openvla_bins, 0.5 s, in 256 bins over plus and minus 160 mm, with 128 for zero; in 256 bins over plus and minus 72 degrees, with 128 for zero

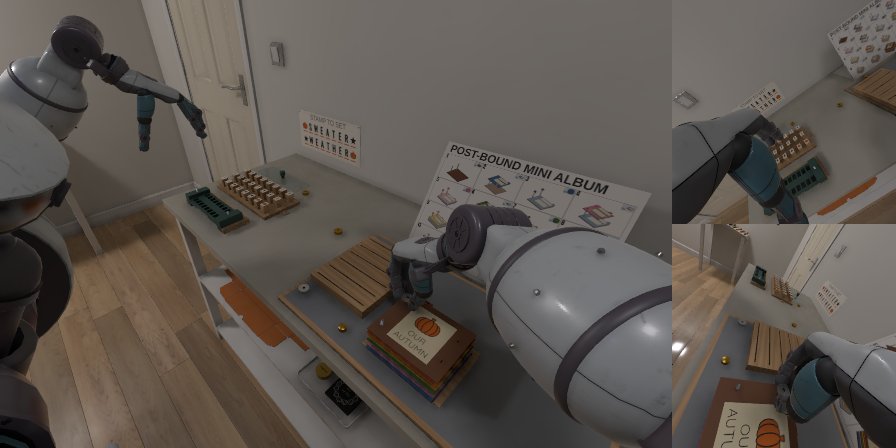R 143 141 649, 2 82 57, -36 -53 77, 14, tips 21 41 153, 34 76 154, 9 74 154. L -415 -220 842, 3 83 55, -76 38 -53, 119, tips 21 14 152, 30 -130 154, 6 -130 154. Base. Camera 1353, -3 -83 -55

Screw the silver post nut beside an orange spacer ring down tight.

127 129 128 129 173 159 0 128 128 128 128 128 128 128 128 128 128 128 128 128 128 128 255 128 128 128 128 128 128 128 128 128 128 128 128
